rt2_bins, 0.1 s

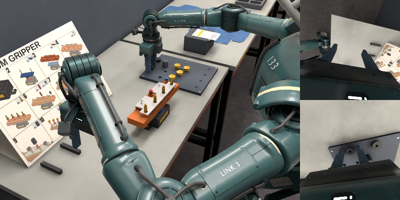R 605 -261 13, 0 0 -100, 1 -100 0, 39. L 435 362 171, 1 1 -100, 100 -2 1, 76. Base. Camera 76 758 699, 37 -71 -60, -89 -46 0

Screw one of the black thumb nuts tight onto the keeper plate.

0 128 128 128 128 128 128 255 128 128 128 128 128 128 79 128 128 128
